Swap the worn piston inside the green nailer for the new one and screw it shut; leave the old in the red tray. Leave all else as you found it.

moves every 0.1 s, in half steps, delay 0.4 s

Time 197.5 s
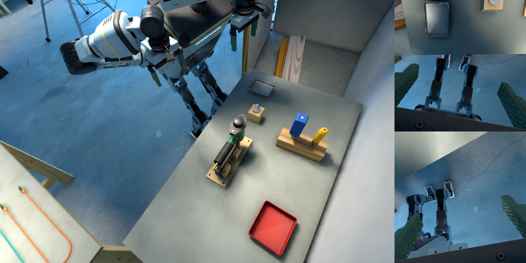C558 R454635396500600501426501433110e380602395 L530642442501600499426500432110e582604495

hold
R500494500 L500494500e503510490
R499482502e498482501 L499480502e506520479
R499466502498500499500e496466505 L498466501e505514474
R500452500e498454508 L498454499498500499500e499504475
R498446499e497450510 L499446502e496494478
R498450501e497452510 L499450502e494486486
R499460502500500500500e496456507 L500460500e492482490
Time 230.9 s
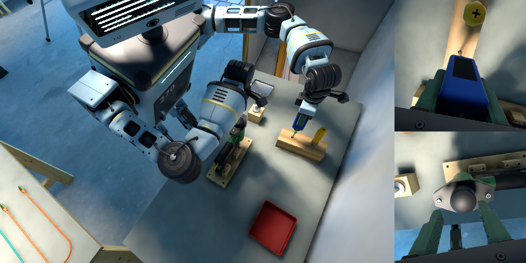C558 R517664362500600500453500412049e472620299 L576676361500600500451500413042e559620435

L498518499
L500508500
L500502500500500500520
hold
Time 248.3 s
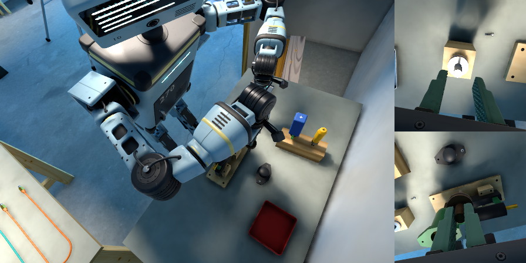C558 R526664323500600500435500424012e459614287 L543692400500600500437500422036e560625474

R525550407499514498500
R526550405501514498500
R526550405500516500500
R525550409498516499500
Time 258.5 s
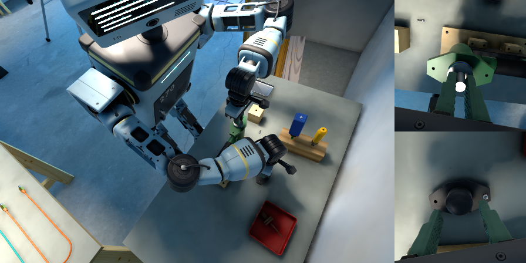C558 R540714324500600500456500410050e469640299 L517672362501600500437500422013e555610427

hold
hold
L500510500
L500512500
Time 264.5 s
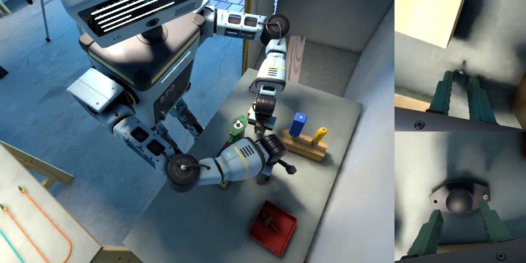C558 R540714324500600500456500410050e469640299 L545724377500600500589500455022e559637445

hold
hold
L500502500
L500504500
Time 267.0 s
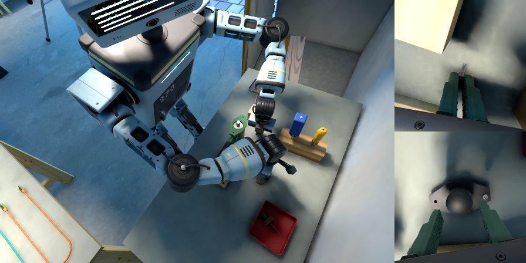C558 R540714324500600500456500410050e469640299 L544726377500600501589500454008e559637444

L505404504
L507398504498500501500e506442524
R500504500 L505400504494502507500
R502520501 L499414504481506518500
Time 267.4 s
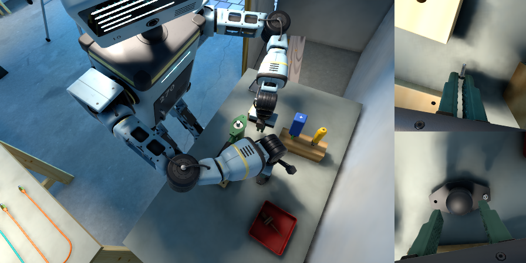C558 R540714324500600500456500410050e469640299 L545713378500600500589500454008e561630448

R501540502 L493436504468510526500
R501544502500498500500 L491456504463510529500
R501538502 L489468503462510531500
R500524500 L489472503462512533500
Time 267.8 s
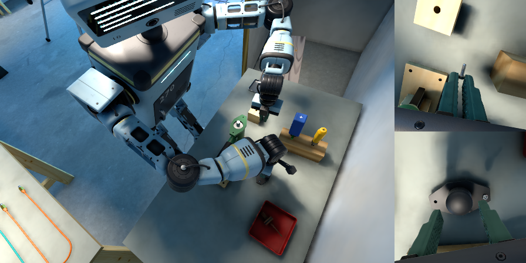C558 R540715324500600500456500410050e469641300 L546691378497600496588501453008e561620456

R500510500498500499460 L489472503462512531500
R501500498498500499460 L489470503460510531500
R500498500500500500460 L491468504460510533500e484526550
R501498498500500500490 L490468506462510531500
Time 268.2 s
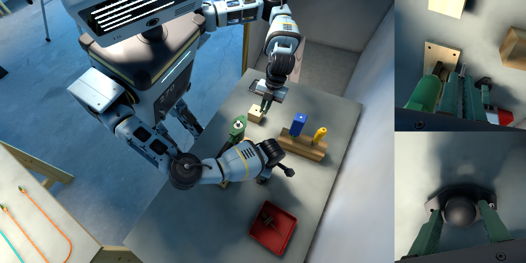C558 R540723324500600500456500410050e470645302 L543681379474592470583506445008e560624473

R501500498500500500490 L490466506462510531500
R500498500500500500490 L490466508460512531500
L491466510460512533500
L494466509462510531500
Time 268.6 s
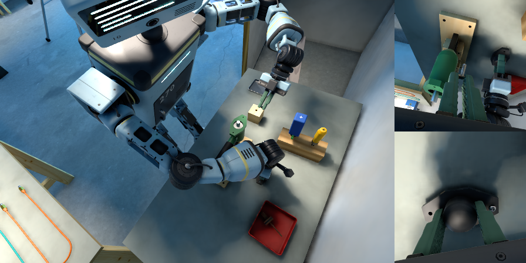C558 R540724324500600500456500410041e470645302 L541675380451571449577507436008e556631484

L494466509463510527500
L494474507471508523500
L495482505481506518500
L497490503490504508500
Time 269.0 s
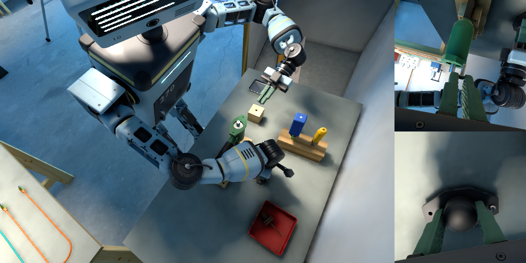C558 R540724324500600500456500410041e470645302 L539667382433540438569505428008e553639489

R500500500
L500500500500500500500
hold
R500496500
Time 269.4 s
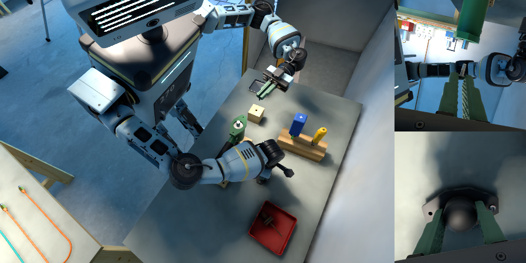C558 R540724324500600500456500410041e470645302 L538662384425517436565500424008e552644489

R500476500
R500450500
R498424501
R495404503
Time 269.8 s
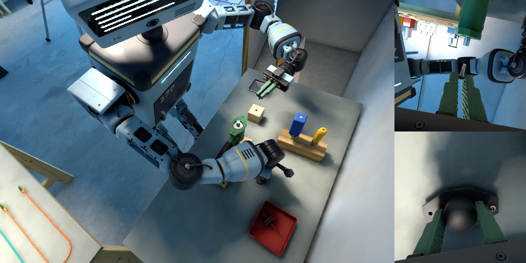C558 R540724324500600500456500410041e470645302 L538662384425516436565500424008e552644489

R492394508
R489396516
R486398521
R482400526
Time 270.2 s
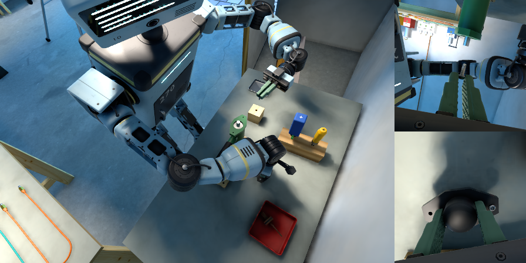C558 R540711324500600500456500410041e469637298 L538662384425517436565500424008e552644489

R476400533500502500500
R473404538
R469408545
R465414551499502502500
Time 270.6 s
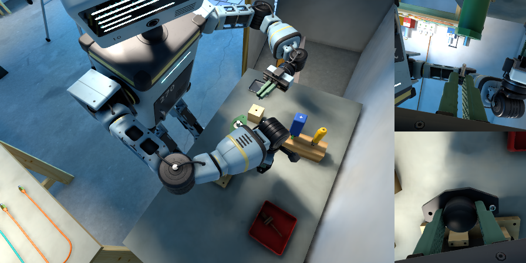C558 R538688328500600500456500410041e468626295 L538662384425517436565500424008e552644489

R462420556
R460424562500502500500
R457434567
R454450570502504501500e508464517
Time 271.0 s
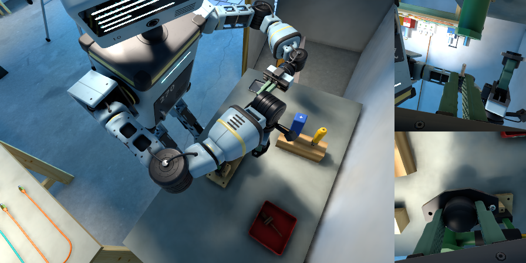C558 R532667337501600500455500411041e467615294 L538662384425517436565500424008e552644489

R456500563e509488513
R465550551
R481582530
R494584513 L500500500
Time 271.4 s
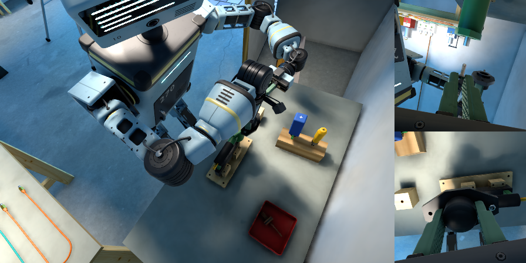C558 R523651351501600500454500411041e469607297 L538662384425517436565500424008e552643489

R497572503
R499550502
R500524500
hold
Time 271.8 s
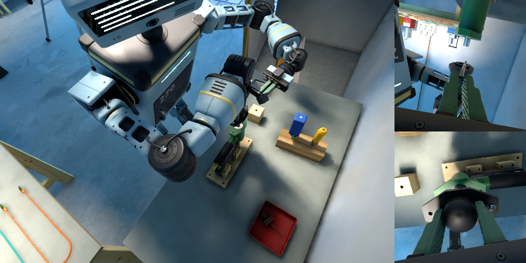C558 R517665360500600500452500412041e471614298 L538662384425517436565500424008e552643489

hold
hold
R500502500
R502504501500498500500
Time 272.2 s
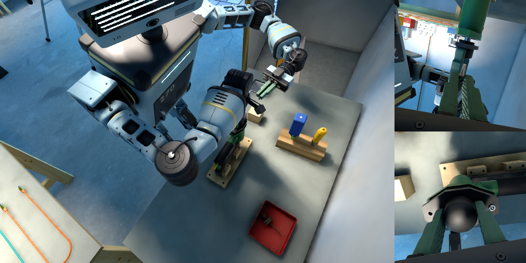C558 R516672361501600500453500412041e471618298 L538662384425517436565500424008e552643489

R502504501
R500504500
hold
R500502500
hold
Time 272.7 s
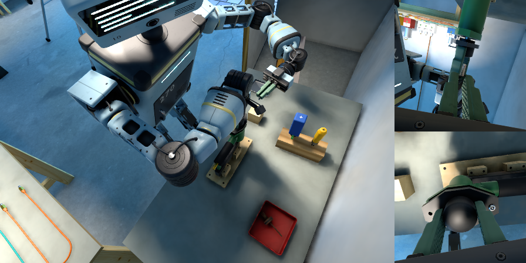C558 R517673361501600500453500412041e471618298 L538662384425517436565500424008e552644489

hold
hold
R500500500
R500502500
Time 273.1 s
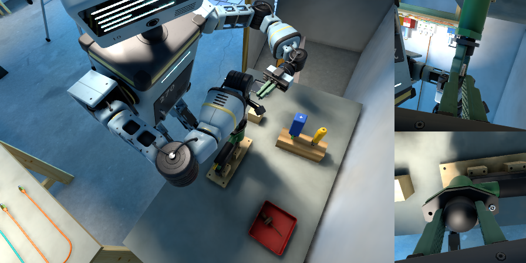C558 R517673361501600500453500412041e471619298 L538662384425517436565500424008e552644489

R500504500
hold
hold
R500500500
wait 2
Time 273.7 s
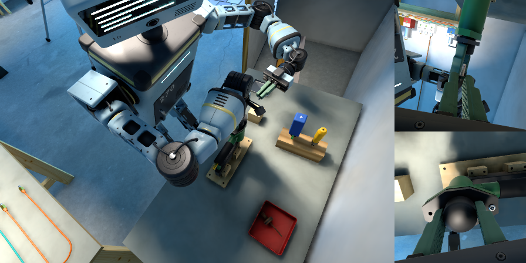C558 R517674361501600500453500412041e471619298 L538662384425517436565500424008e552644489

R498502499500502500500
R498506499
R499504498499502502500
R500502500499502502510
R500500500500500500506
R500500500
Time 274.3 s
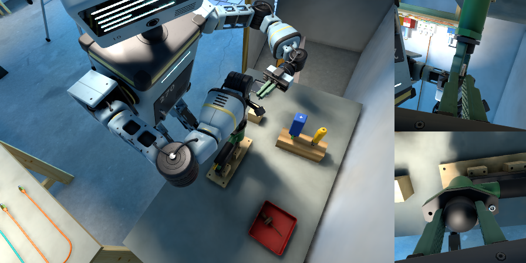C558 R516675360501600500453500412041e471620298 L538662384425517436565500424008e552644489

hold
hold
hold
R500476500
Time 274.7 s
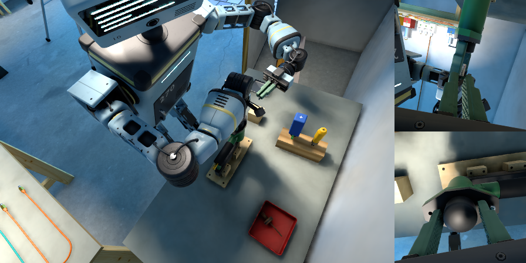C558 R516675360500600500452500412047e471620298 L538662384425517436565500424008e552644489

R497448497
R490430483
R479428469 L497500497
R475446464 L483504485
R477470465498500499500 L468506475e506502487
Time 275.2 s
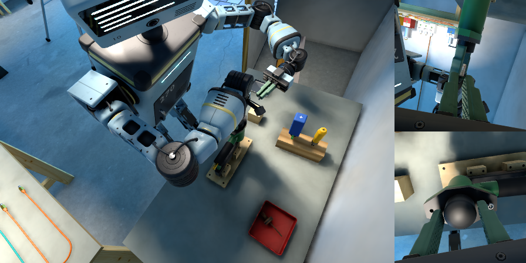C558 R516668360500600500452500412047e470617298 L538662384425517436565500424008e552644489

R485488477e481486485 L456510465e505506481
L450510457e505512474
L449512459e505516472
L456514465e505516474
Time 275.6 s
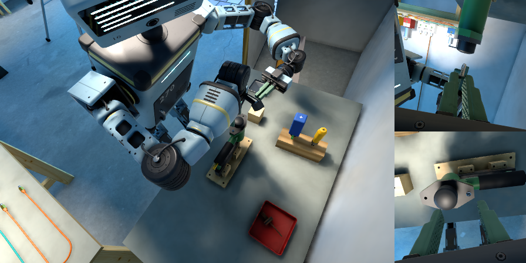C558 R511658353501600500452500412047e464611292 L534663381425517436565500424008e552644488

L470518475e501514480
L481520485
R500500500 L491514494
hold
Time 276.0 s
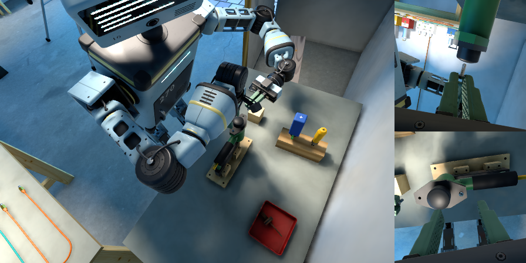C558 R511658352500600499452500412047e464610291 L524665372425516436565500424008e553647482

hold
hold
L500502500499500502500
L500504500
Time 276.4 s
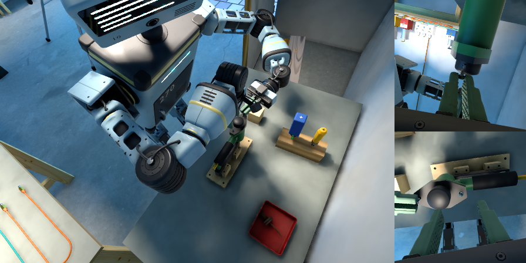C558 R511657352501600499452500412047e463610291 L521668370425517436565500424008e553649480

L500506500
L500506500
L500506500
L500506500
L500506500
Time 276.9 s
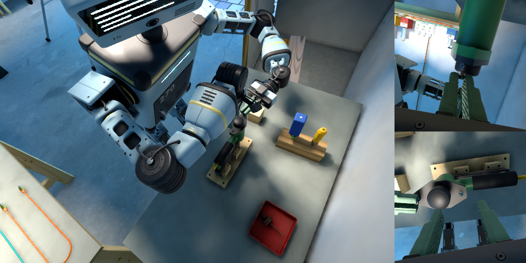C558 R511657352501600499452500412047e463610291 L521669370425516436565501424008e553650480

L500506500
L500506500
L499506502
L499506502
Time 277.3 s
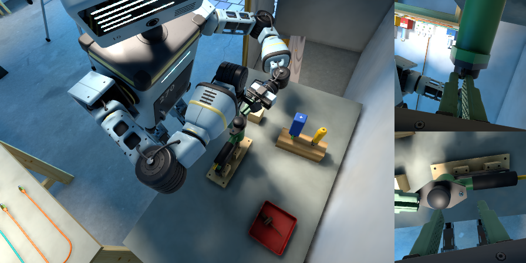C558 R511657352501600499452500412047e463610291 L521670370425516436565501424008e553650480

L500500500
hold
hold
hold
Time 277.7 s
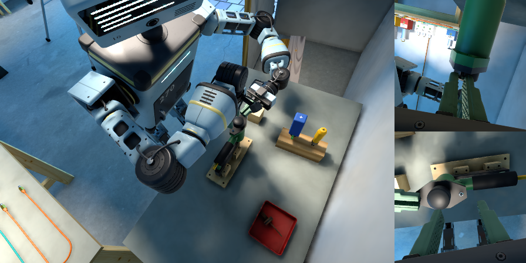C558 R511657352501600499452500412047e463610291 L521671370425516436565501424008e552651480

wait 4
L502500501
hold
hold
L499502502
L499504502
L500506500
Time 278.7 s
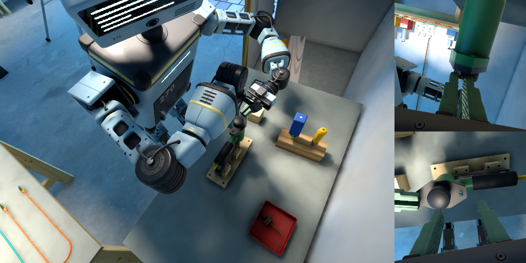C558 R511657352501600499452500412047e463610291 L521671370425516436565501424008e552651480

hold
L500504500
L500504500
L500500500
hold
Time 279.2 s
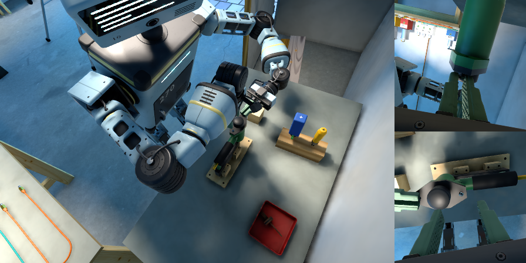C558 R511657352501600499452500412047e463610291 L521672370425516436565501424008e552651480

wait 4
L500500500500500500510
hold
hold
hold
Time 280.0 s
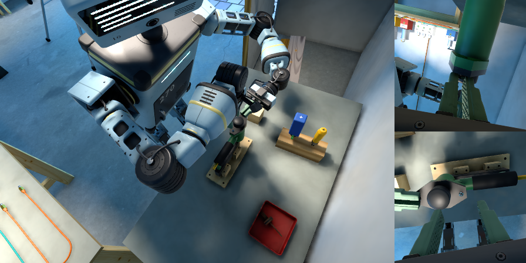C558 R511657352501600499452500412047e463610291 L521672370425516436565501424008e552651480

L509478506501502498500
L520460512502504494506
L532458513502514478500
L539468511504526464506
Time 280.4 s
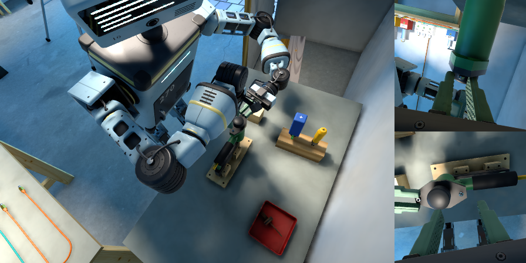C558 R511657352501600499452500412047e463610291 L521672370425516436565501424018e552651480

L545472510504530455500
L547476509504532454506
L548478507504532454500
L548482505504532455505
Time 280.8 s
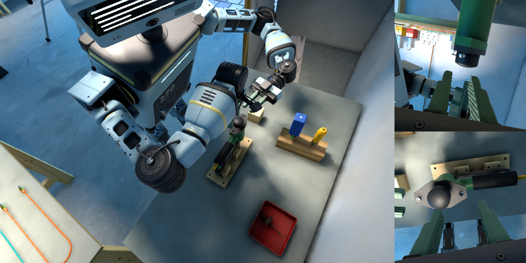C558 R511657352501600499452500412047e463610291 L528664373422529445556493417030e556643478

L549488501504532455500
L549492495504532454505e510450447
L550498491503532453500e507452446
L551504487503530453505
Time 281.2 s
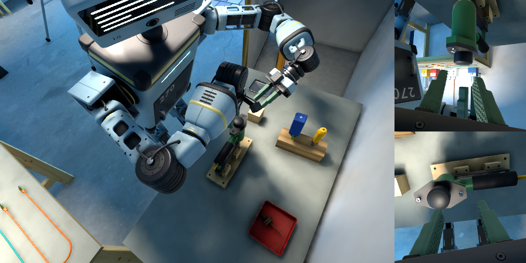C558 R511657352501600499452500412047e463610291 L538659375426557464530480407041e560633468

L552510483504530454500
L551516479504532454505
L552516477504532454500
L554516476504530454504
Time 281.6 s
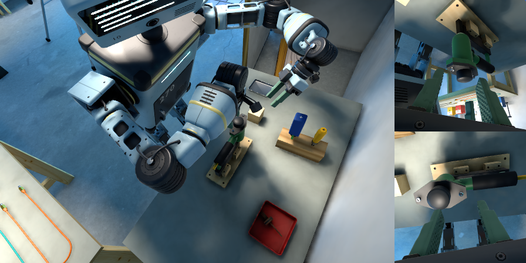C558 R511657352501600499452500412047e463610292 L551659373447584484495478403051e561623456

L552514475502530455500
L550514476503530457500
L541512480503524466500
L529508485501516475500
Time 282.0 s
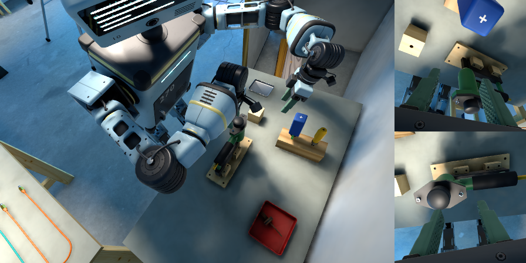C558 R511657352500600499452500412047e463610292 L562662368473596496469487406060e560617445

L515502492500508485500
L504500499499502496503
hold
hold
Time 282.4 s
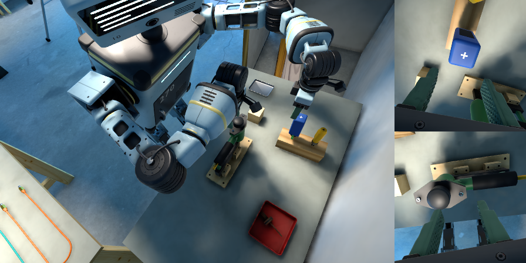C558 R511657352501600499452500412047e463610292 L571664364498600500451499413060e559614439

hold
hold
L515514492500498500500
L528532483500496500500
